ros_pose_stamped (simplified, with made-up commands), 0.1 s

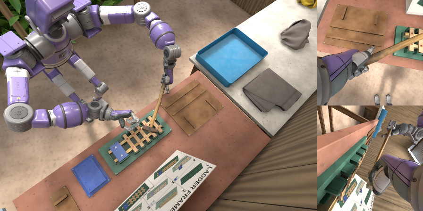R 691 -59 893, 97 -17 -17, 18 98 4, 0, tips 18 40 106, 20 51 108, 6 44 67, -10 41 59. L 598 221 874, -44 -52 -73, -72 -27 64, 0, tips 64 -96 78, 22 -38 63, 5 -41 52, -12 -41 47. Base. Camera 904 -242 1770, -22 37 -90, 76 64 8
right_pose: {position: {x: 0.6906, y: -0.0594, z: 0.8932}, orientation: {x: 0.083, y: 0.759, z: -0.042, w: 0.644}}
right_gripper: {position: 0.0000}
right_thumb: {thumb_x: 0.0175, thumb_y: 0.0400, thumb_z: 0.1062}
right_index: {index_x: 0.0197, index_y: 0.0510, index_z: 0.1078}
right_middle: {middle_x: 0.0065, middle_y: 0.0437, middle_z: 0.0670}
right_ring: {ring_x: -0.0100, ring_y: 0.0414, ring_z: 0.0595}
left_pose: {position: {x: 0.5981, y: 0.2215, z: 0.8744}, orientation: {x: 0.795, y: -0.481, z: -0.058, w: 0.365}}
left_gripper: {position: 0.0000}
left_thumb: {thumb_x: 0.0637, thumb_y: -0.0963, thumb_z: 0.0783}
left_index: {index_x: 0.0222, index_y: -0.0383, index_z: 0.0629}
left_middle: {middle_x: 0.0055, middle_y: -0.0412, middle_z: 0.0523}
left_ring: {ring_x: -0.0121, ring_y: -0.0408, ring_z: 0.0472}
base: {forward: 0.0000, left: 0.0000, turn_left: 0.000}

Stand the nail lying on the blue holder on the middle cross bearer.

right_pose: {position: {x: 0.6964, y: -0.0416, z: 0.8762}, orientation: {x: 0.068, y: 0.754, z: -0.031, w: 0.652}}
right_thumb: {thumb_x: 0.0176, thumb_y: 0.0425, thumb_z: 0.1048}
right_index: {index_x: 0.0202, index_y: 0.0478, index_z: 0.1062}
right_middle: {middle_x: 0.0065, middle_y: 0.0436, middle_z: 0.0662}
left_pose: {position: {x: 0.5984, y: 0.2215, z: 0.8744}, orientation: {x: 0.793, y: -0.483, z: -0.050, w: 0.369}}
left_thumb: {thumb_x: 0.0640, thumb_y: -0.0957, thumb_z: 0.0800}
left_index: {index_x: 0.0224, index_y: -0.0393, index_z: 0.0585}
left_middle: {middle_x: 0.0051, middle_y: -0.0447, middle_z: 0.0522}
left_ring: {ring_x: -0.0122, ring_y: -0.0421, ring_z: 0.0463}
base: {forward: -0.0002, left: -0.0001, turn_left: 0.000}
